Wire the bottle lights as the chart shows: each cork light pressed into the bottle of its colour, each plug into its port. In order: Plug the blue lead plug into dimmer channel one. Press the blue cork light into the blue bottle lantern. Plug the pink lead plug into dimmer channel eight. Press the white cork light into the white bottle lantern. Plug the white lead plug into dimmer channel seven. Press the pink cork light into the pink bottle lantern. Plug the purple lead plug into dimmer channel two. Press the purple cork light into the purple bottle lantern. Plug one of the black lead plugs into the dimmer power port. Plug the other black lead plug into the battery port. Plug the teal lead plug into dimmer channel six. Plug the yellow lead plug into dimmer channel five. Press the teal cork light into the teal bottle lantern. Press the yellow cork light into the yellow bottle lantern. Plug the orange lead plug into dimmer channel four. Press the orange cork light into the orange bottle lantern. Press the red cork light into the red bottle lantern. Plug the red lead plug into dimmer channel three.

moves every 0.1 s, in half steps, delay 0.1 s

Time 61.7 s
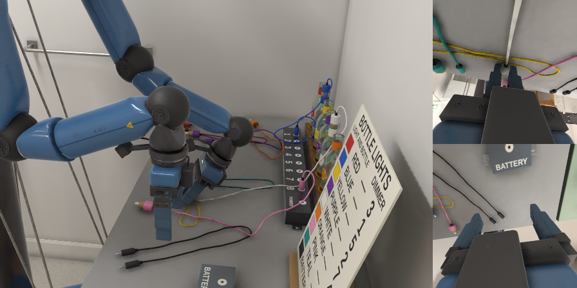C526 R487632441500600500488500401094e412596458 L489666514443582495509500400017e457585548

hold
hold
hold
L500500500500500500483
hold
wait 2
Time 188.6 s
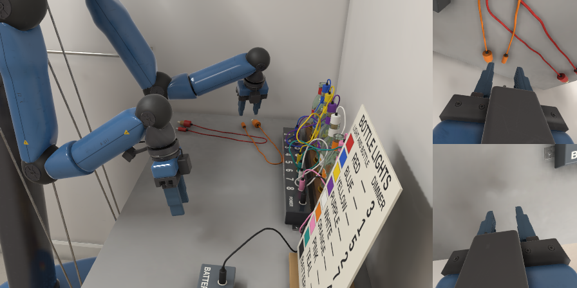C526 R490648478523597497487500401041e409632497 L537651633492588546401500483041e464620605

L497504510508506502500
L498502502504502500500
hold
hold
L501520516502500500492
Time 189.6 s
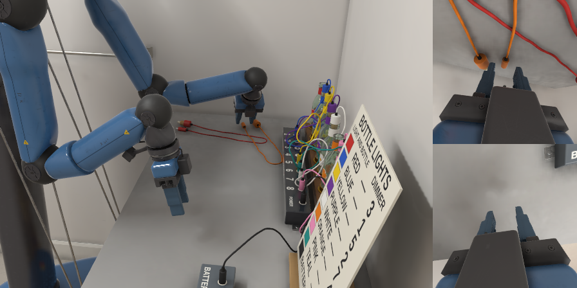C526 R490648478523597497487500401041e409632497 L536664642493582556401500488033e460622606

L500510500
hold
L500500500
hold
L500500500500500500467
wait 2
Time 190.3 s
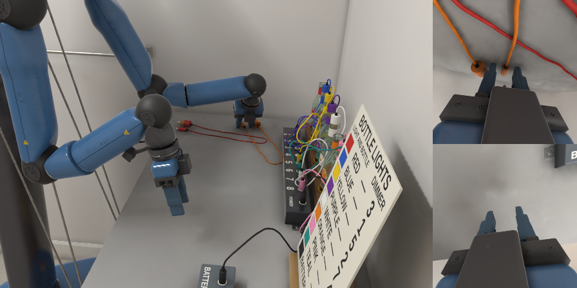C526 R490648478523597497487500401041e409632497 L536666642493582557401500488033e460622606

hold
hold
hold
hold
hold
L502478494496496498500
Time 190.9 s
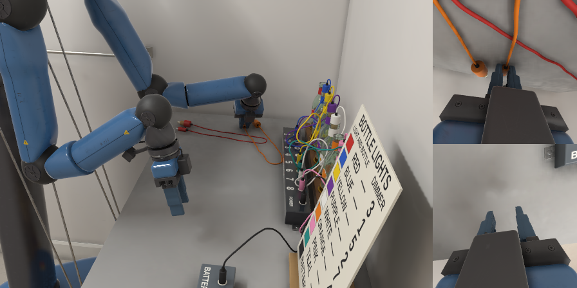C526 R490648478523597497487500401041e409632497 L536666642493582557401500488013e460622606

L503454486490492499500
L507430476482486497500
L512416463475480491500
L519422447473480473500
L527436434470478458500
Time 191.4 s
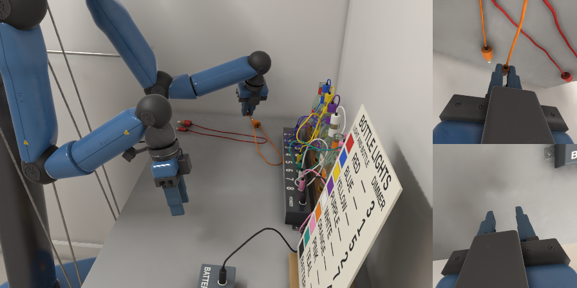C526 R490648478523597497487500401041e409632497 L539648634496592540404507474013e465620607

L524460427466472458500
L522478423460466466500
L522488423457464476500
L520490425453464485500
L516490431456468492500
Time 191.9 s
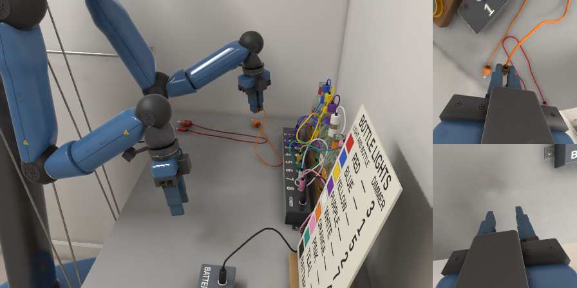C526 R490648478523597497487500401041e409632497 L545641613516598507422517440013e464620606

L515488435460470496500
L516488429466466498500
L518486421476460497500
L522484419481458491500
L526484418485458481500
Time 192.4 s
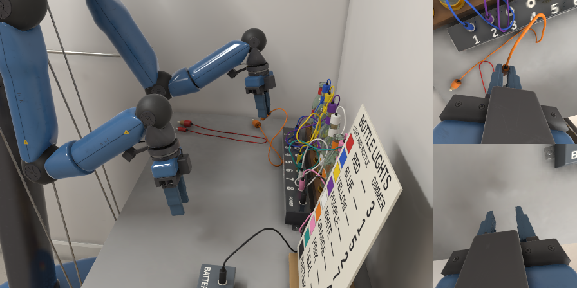C526 R490648478523597497487500401041e409632497 L550638593523596486448500415013e466619603

L526484424487458473500
L526484430486460469500
L538490434488462465500
L551500437492464464500
L560516455494476470500
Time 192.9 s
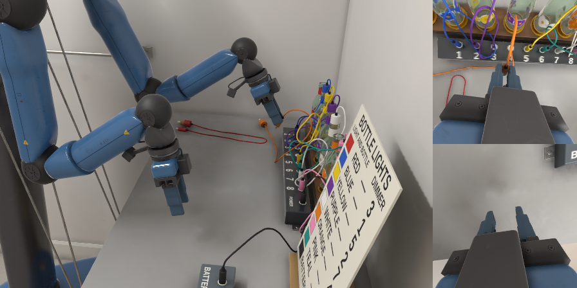C526 R490648478523597497487500401041e409632497 L559635573555583491483500401013e458623595

L565528472497488478500
L553528489497496484500
L536520496
L518510501500500496500
L506502502
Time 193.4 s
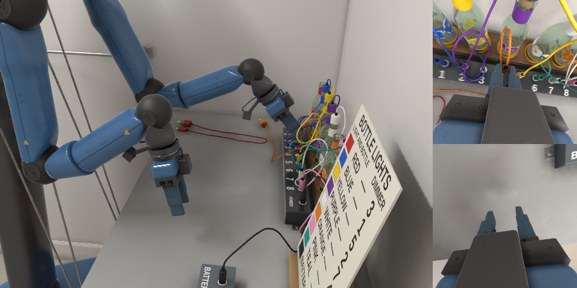C526 R490648478523597497487500401041e409632497 L572641569565576492489499401013e460622594

hold
hold
L500508498500492492500
L500520494499482482500
L500526492501476478500
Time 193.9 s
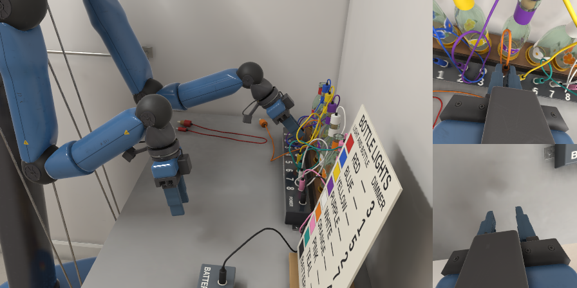C526 R490648478523597497487500401041e409632497 L572643569570571496495500400013e457623593

L498526492501474476500
L498524492501476478500
L498522494503480480500
L498520498501490488500
L500520502
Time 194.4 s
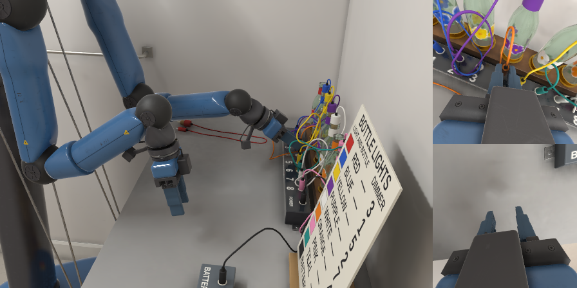C526 R490648478523597497487500401041e409632497 L571650567581557512514500401013e451625591

L503512516
L503504526
L502500528
L501500526
hold
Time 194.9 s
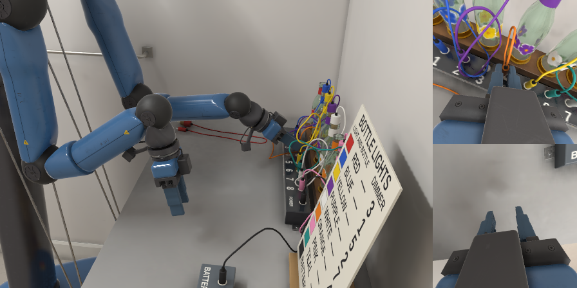C526 R490648478523597497487500401041e409632497 L572652573581557511514500401013e450626594

L500498498
L497496482
L497498474
L497498480
hold
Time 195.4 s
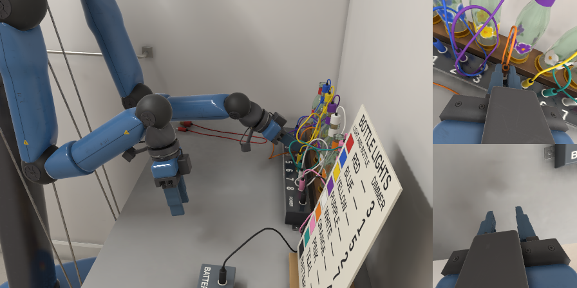C526 R490648478523597497487500401041e409632497 L572651569581557512514500401013e450626592

hold
L500500502
hold
L500502500
L500504500
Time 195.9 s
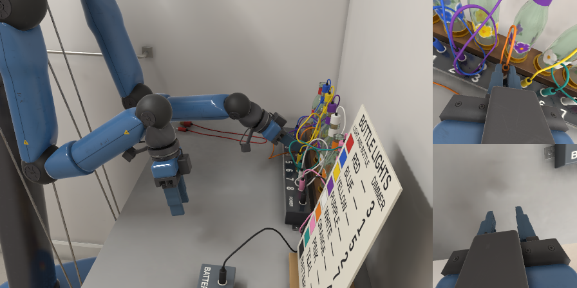C526 R490648478523597497487500401041e409632497 L572651569581557511514500401013e450626592

L500506500
L498510500
L498512500
L498514500500500502500
hold
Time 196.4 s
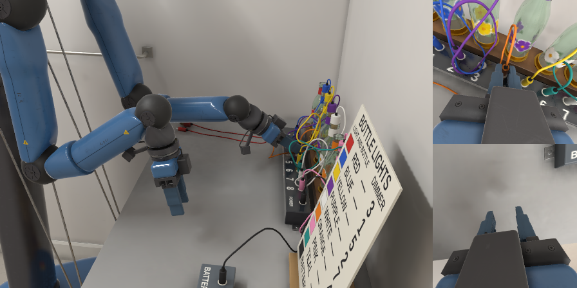C526 R490648478524597497487500401041e409632497 L572653569582556511514500401013e450626592

hold
L498516502500500506500
L496522502
L496528502
L496532502
L496528502500500508500
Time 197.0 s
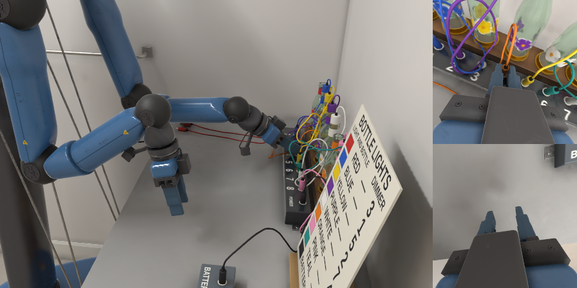C526 R489648478524597497487500401041e409632497 L572655569582556512514500401013e450626592

L496522502
L498510502498498504500
L502500500500498502500
L502496500500500502500
hold
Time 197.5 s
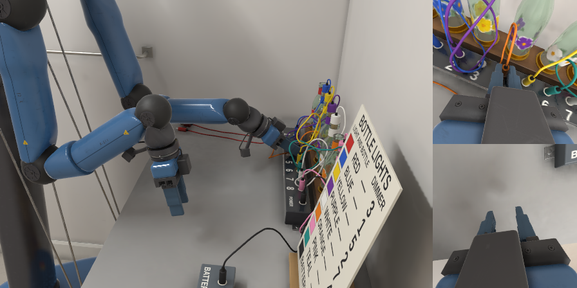C526 R490648478523597497487500401041e409632497 L572655569581557512515500401013e450626592

hold
L502496500500500498534
hold
hold
hold
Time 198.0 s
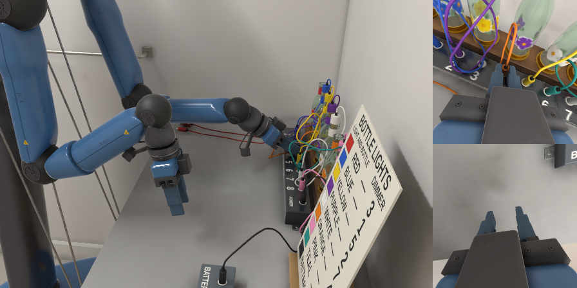C526 R490648478523597497487500401041e409632497 L572655569581557512514500401013e450626592

hold
hold
hold
hold
L496498500
L480488497
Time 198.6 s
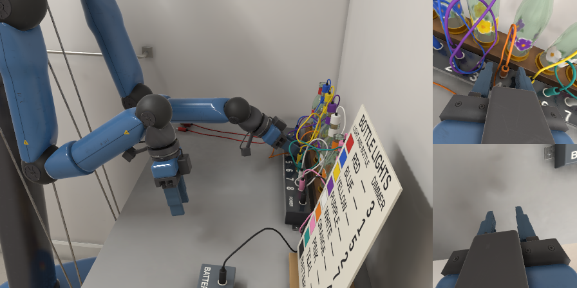C526 R490648478523597497487500401041e409632497 L572654569582557512514500401047e450626592

L462476494500500502500
L439462491500500506500
L421452488499500512500
L413448487497500520500
L415448491496502528500
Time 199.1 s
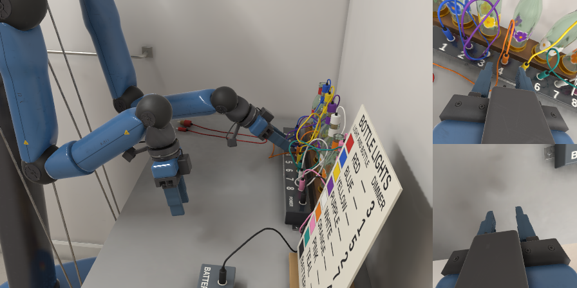C526 R490648478523597497487500401041e409632497 L556645567578562511514500401047e441629594

L430444506496512536500
L451438523498524540500
L480436539500534538500
L503436552500538534500
L515434559501542524500
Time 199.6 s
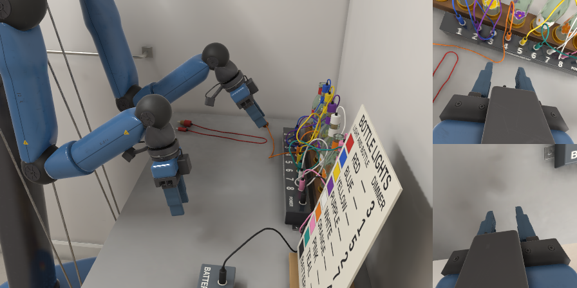C526 R490648478523597497487500401041e409632497 L543628572554584497494500400047e452625595

L519430561503544512500
L521428561498544496500
L523430561495544484500
L521452561501538486500
L519478557512530491500
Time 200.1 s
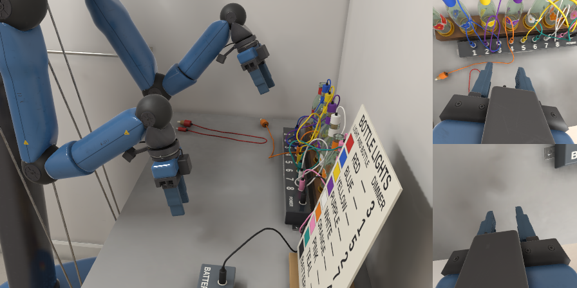C526 R490648478523597497487500401041e409632497 L549610589548584476454501411047e467619605

L517504549522522497500
L512522543528518500500
L510534542536516504500
L508544544543514510500
L506550544547516515500
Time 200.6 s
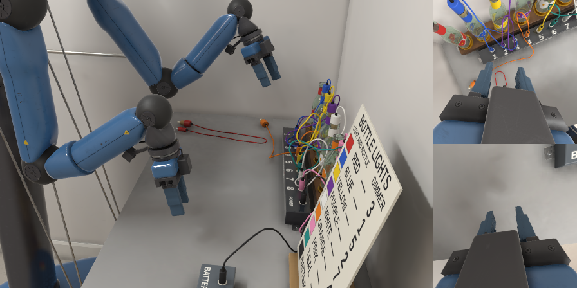C526 R490648478523597497487500401041e409632497 L553615602544589489437522426047e469617606

L506556546549520521500
L507568554546526534500
L507578560540530544500
L505580562535528552500
L505578560531524556500
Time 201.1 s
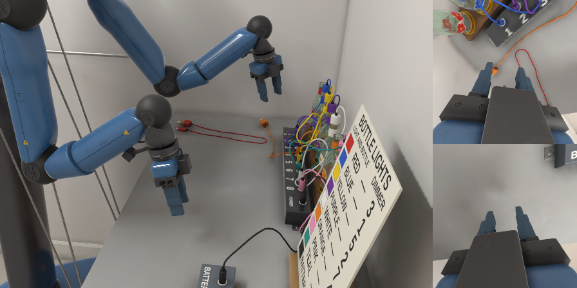C526 R490648478523597497487500401041e409632497 L555633617516597520414524455047e476613605

L505570556527522549500
L507562550522520535500
L508548538517518519500
L507532528512514507500
L503518514508508502500
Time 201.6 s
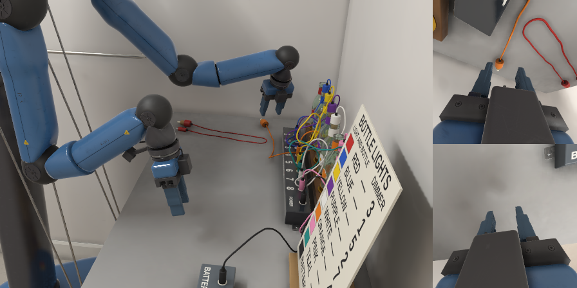C526 R490648478523597497487500401041e409632497 L557650630489591540403499475047e484606606

hold
hold
L502498500500500498500
L500500502
L497512514502500500500
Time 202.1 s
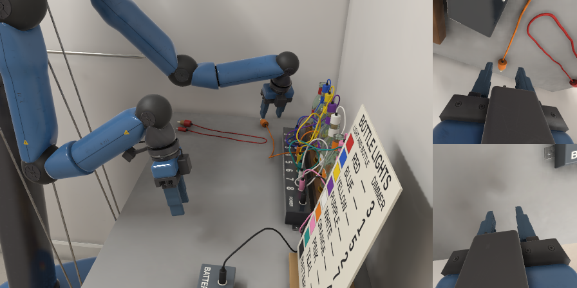C526 R490648478523597497487500401041e409632497 L557651631490590543403500477047e483606605

L494524530504498500500
L492534542504498502500
L493540548506498502500
L494544540506498502500
L494542528506498500500
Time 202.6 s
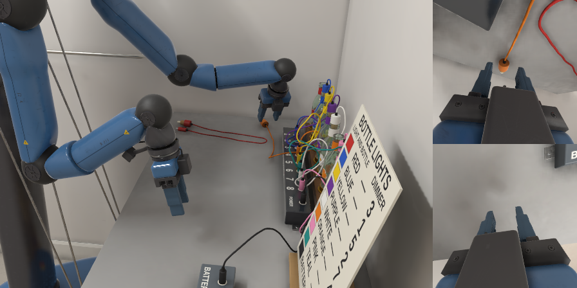C526 R490648478523597497487500401041e409632497 L555660641488588546403500476047e483607609

L497530514504500500500
L498520506
L500508502
hold
hold
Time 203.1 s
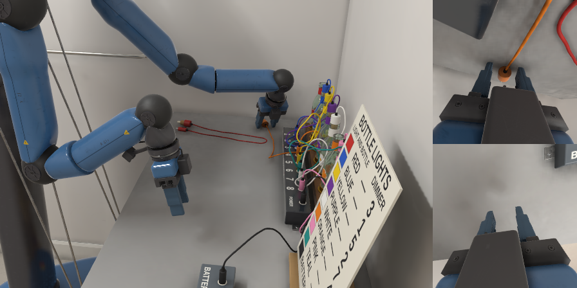C526 R490648478523597497487500401041e409632497 L555666644488587548403500476047e483607610

L500500500500500500460
L500500500500500500460
L500500500500500500460
hold
L500500500500500500460
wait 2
